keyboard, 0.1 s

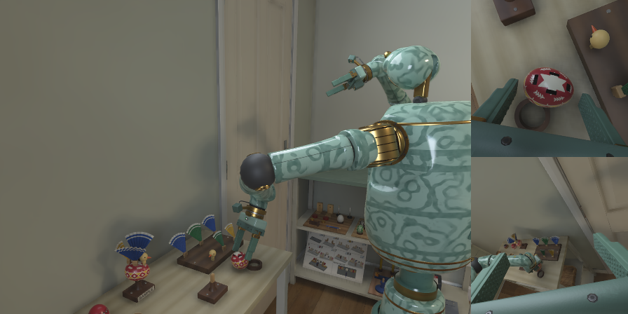R 388 15 1321, -91 41 -6, 10 34 93, 110. L 17 534 967, -34 89 -31, -44 14 89, 80. Base. Camera 585, 0 22 98, 100 1 0

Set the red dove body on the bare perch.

L> a2 f6 s2
